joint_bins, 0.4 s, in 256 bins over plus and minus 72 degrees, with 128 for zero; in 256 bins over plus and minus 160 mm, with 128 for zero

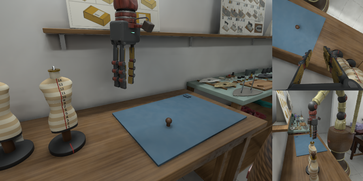R joints -24 9 29 91 0 50 4, 546 230 224, 2 1 -100, -34 94 0, 46. Torso joints 180. Camera 148 473 355, 76 -55 -34, -58 -81 1

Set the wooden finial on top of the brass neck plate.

141 122 139 143 129 108 95 88 128
